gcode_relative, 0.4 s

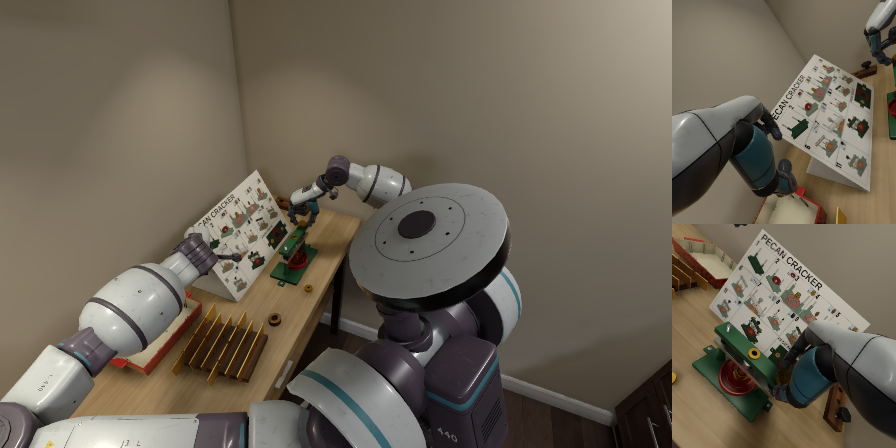R 718 -318 161, 0 0 -100, 80 60 0, 16, tips 21 34 153, 24 85 155, 9 55 88. L 730 80 233, 33 -7 -94, -84 43 -32, 23, tips 24 -28 133, 25 -89 136, 9 -54 93. Base. Camera -61 406 1011, 51 -59 -63, -73 -68 6

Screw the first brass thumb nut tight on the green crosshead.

T1 G91 G1 X0.0 Y0.0 Z0.0 A0.0 B0.0 C0.0 S0.7
T1 M100 (thumb) -15.7 12.0 0.0
T1 M100 (index) 14.9 -11.1 -0.3
T2 G91 G1 X0.0 Y0.0 Z0.0 A0.0 B0.0 C0.0 S22.7
